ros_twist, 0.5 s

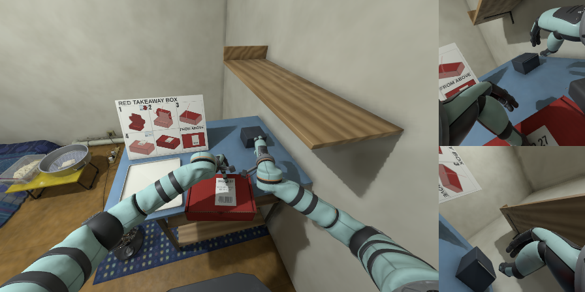R 569 -274 957, 73 -25 -64, 64 -10 76, 21, tips 13 23 105, 18 56 105, 4 56 106. L 514 -131 892, -3 -42 -91, -98 17 -5, 56, tips 8 14 101, 18 -53 105, 4 -56 106. Base. Head -11 36. Camera 138 -18 1386, 72 -15 -68, -19 -98 2

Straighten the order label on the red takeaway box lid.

right_twist: {linear: {x: 0.001, y: 0.000, z: 0.000}, angular: {x: 0.00, y: 0.00, z: 0.00}}
right_gripper: {position: 0.021}
right_thumb: {thumb_x: 0.000, thumb_y: 0.000, thumb_z: 0.000}
right_index: {index_x: 0.000, index_y: 0.000, index_z: 0.000}
right_middle: {middle_x: 0.000, middle_y: 0.000, middle_z: 0.000}
left_twist: {linear: {x: 0.002, y: 0.000, z: 0.015}, angular: {x: 0.00, y: 0.00, z: 0.00}}
left_gripper: {position: 0.049}
left_thumb: {thumb_x: 0.000, thumb_y: 0.000, thumb_z: 0.000}
left_index: {index_x: 0.000, index_y: 0.000, index_z: 0.000}
left_middle: {middle_x: 0.000, middle_y: 0.000, middle_z: 0.000}
cmd_vel: {linear: {x: 0.000, y: 0.000}, angular: {z: 0.000}}
head: {pan: 0.00, tilt: 0.00}
